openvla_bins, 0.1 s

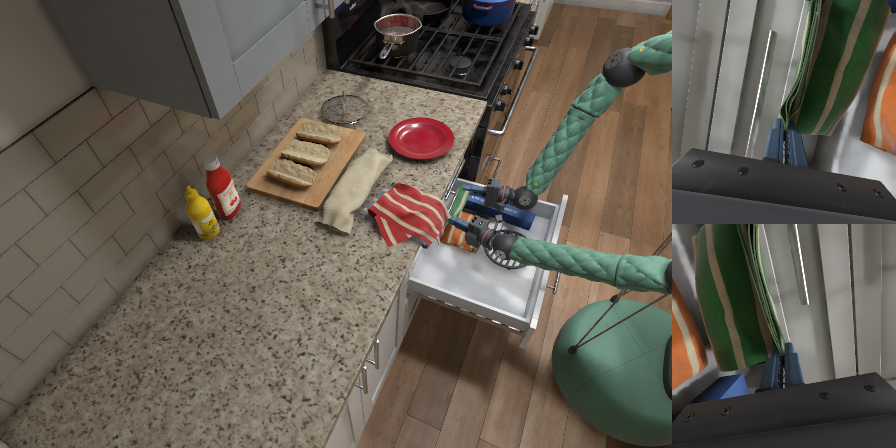R 496 -132 1653, -92 -18 34, -15 -66 -74, 4. L 419 -13 1562, -73 -44 53, 14 66 74, 4. Base. Camera 1366, -8 -64 -76

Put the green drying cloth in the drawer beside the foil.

128 131 131 126 129 128 0 129 131 131 128 128 128 6 128 128 128
